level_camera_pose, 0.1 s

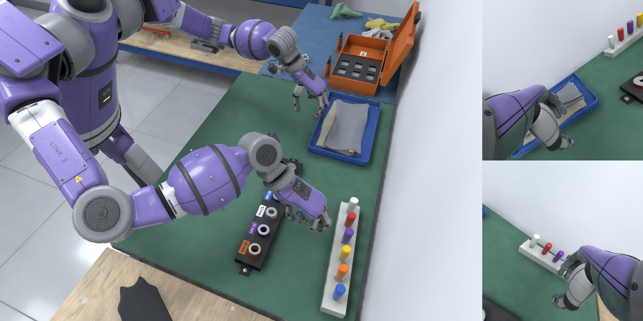R 141 639 413, 3 100 -2, 92 -3 -39, 37, tips 15 21 124, 24 73 125, 6 74 125, -10 40 66. L 205 648 822, 0 100 0, -92 0 39, 42, tips 15 -19 124, 23 -76 126, 6 -75 125, -10 -40 66. Base. Camera 731, 0 73 68, 100 0 0
R535660353503600498592497461037t500500500i500500500m500500500r500500500 L551662456500600500408500539042t500500500i500500500m500500500r500500500 B500500500

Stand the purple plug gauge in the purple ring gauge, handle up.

R543658352505600498592495461033t500503500i500498500m500498500 L551662456500600500408500539041t500501500
